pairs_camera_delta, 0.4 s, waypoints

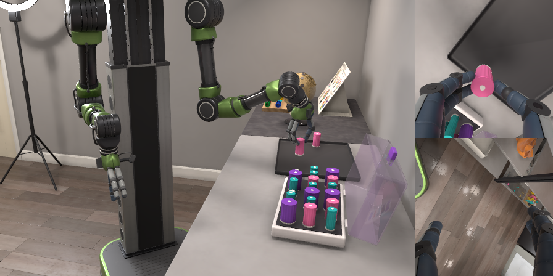R -301 192 1288, 21 97 -14, 37 -21 -91, 126, tips 0 -75 146, 12 74 147, -12 74 147. L 362 8 1508, 1 94 34, 91 -15 40, 26, tips 0 21 145, 12 -21 147, -12 -21 146. Base. Camera 636, 0 -94 -33

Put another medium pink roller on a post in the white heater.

R: position x=+0 y=+0 z=+0 index index_x=+0 index_y=+0 index_z=+0 middle middle_x=+0 middle_y=+0 middle_z=+0 | L: position x=-48 y=+41 z=-176 rotation rx=-0.3 ry=+14.5 rz=+5.4 grip=-15 thumb thumb_x=+0 thumb_y=-12 thumb_z=-4 index index_x=+0 index_y=+11 index_z=-4 middle middle_x=+0 middle_y=+9 middle_z=-3 | base forward=+0 left=+0 turn_left=+0.0
